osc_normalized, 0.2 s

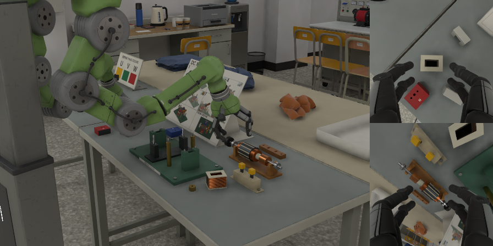R 522 -276 950, 41 -7 -91, -51 81 -29, 72, tips 18 -44 147, 18 43 147, -18 43 147, -18 -44 147. L 502 383 883, 35 20 -91, 49 -87 -1, 72, tips 18 44 147, 18 -44 147, -18 -44 147, -18 44 147. Base. Camera -551 -1173 1488, 64 69 -34, 72 -69 -2

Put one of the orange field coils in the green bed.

[0.000, 0.000, 0.000, 0.000, 0.000, 0.000, -0.14, 0.000, 0.000, 0.000, 0.000, 0.000, 0.000, 0.000, 0.000, 0.000, 0.000, 0.000, 0.000, 0.040, 0.015, -0.102, -0.007, -0.011, 0.014, -0.15, 0.000, 0.000, 0.000, 0.000, 0.000, 0.000, 0.000, 0.000, 0.000, 0.000, 0.000, 0.000, 0.000, 0.000, 0.000]
